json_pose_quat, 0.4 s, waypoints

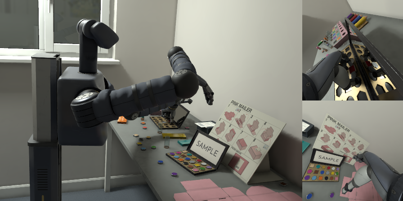R 508 36 318, 0 0 -100, 100 0 0, 96, tips 15 -12 123, 21 106 124, 4 106 125, -13 107 122, -28 104 102. L 530 670 10, 0 3 -100, 15 -99 -3, 11, tips 17 -28 107, 17 -64 109, 6 -43 70, -10 -41 62, -21 -40 56. Base. Camera 124 -1328 659, 13 96 -24, 99 -12 6
{"right": {"position": [0.508, 0.036, 0.318], "rotation": [0.000, 0.707, 0.707, 0.000], "gripper": 0.096, "thumb": [0.015, -0.012, 0.123], "index": [0.021, 0.106, 0.124], "middle": [0.004, 0.106, 0.125], "ring": [-0.013, 0.107, 0.122], "little": [-0.028, 0.104, 0.102]}, "left": {"position": [0.530, 0.670, 0.010], "rotation": [0.016, -0.997, -0.077, 0.001], "gripper": 0.011, "thumb": [0.017, -0.028, 0.107], "index": [0.017, -0.064, 0.109], "middle": [0.006, -0.043, 0.070], "ring": [-0.010, -0.041, 0.062], "little": [-0.021, -0.040, 0.056]}, "base": [0.000, 0.000, 0.000]}

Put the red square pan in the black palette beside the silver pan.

{"left": {"gripper": 0.019, "thumb": [0.017, -0.022, 0.107], "index": [0.016, -0.070, 0.107], "middle": [0.006, -0.043, 0.071], "ring": [-0.010, -0.041, 0.063], "little": [-0.021, -0.040, 0.057]}}
